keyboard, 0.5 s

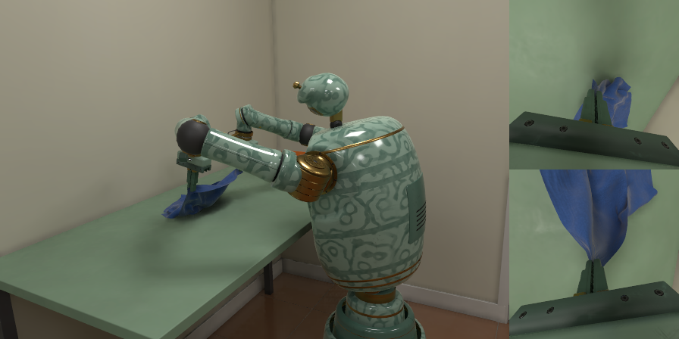R -79 420 1725, -18 98 12, -83 -21 51, 2. L -233 419 1473, -18 98 10, -84 -20 51, 2. Base. Camera 548, -1 24 97, 100 5 0

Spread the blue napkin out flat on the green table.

R> a1 r8 j1 x1 L> a1 r9 w1 i1 j1 x2
